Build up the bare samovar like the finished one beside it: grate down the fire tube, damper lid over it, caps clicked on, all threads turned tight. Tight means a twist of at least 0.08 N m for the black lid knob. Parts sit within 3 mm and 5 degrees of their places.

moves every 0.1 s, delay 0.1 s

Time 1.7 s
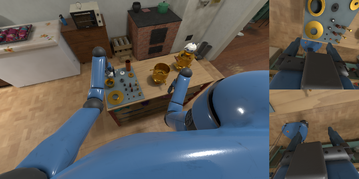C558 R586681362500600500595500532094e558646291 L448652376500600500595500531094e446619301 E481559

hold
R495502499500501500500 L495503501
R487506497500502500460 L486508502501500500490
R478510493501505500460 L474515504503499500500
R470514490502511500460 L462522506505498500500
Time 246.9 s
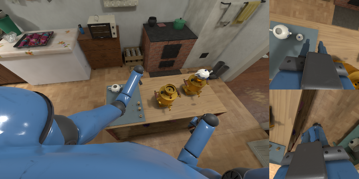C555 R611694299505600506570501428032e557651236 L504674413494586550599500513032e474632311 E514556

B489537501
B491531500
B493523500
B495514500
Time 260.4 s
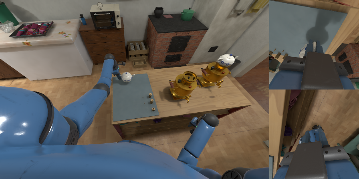C555 R611694299505600506570500428032e557651236 L466678411525597497493505600013e453616333 E514556

L544473491494505501500
L543474491495504501500
L544473491496504502500
L544474491497503502500
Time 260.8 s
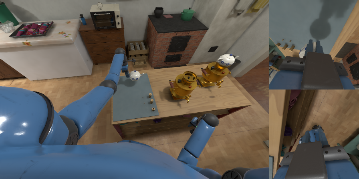C555 R611694299505600506570500428032e557651236 L488665406520597486500514599013e463611335 E514556

L544473491498502501500
L544473491498502500500
L544474491
L544474490
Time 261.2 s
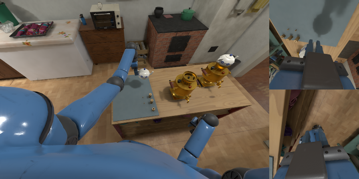C555 R611694299505600506570501428032e557651236 L508653402517597481504518598013e474605337 E514556

L544474489
L544473488501500499500
L544473488501499498500
L544474487501499497500
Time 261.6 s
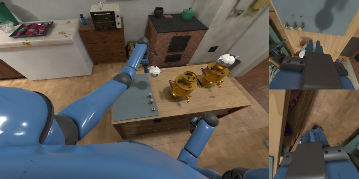C555 R611694299505600506570500428032e557651236 L527642397517597482504518598013e485599336 E514556

L544474486502498496500
L544475485503497496500
L544475484503496495500
L545477483504495495500
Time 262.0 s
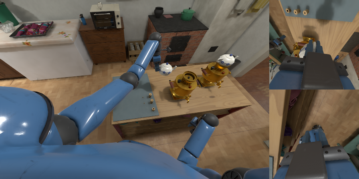C555 R611694299505600506570500428032e557651236 L547631391522596485502515599013e494595333 E514556

L545481482505495495500
L546486480505495496500
L546491479505494498500
L545494479505495500500
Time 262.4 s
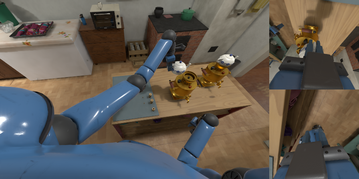C555 R611694299505600506570501428032e557651236 L567623383529596494495508600013e503594328 E514556

L541497479505496502500
L530500482504497502500
L519502488503498501500
L509502494
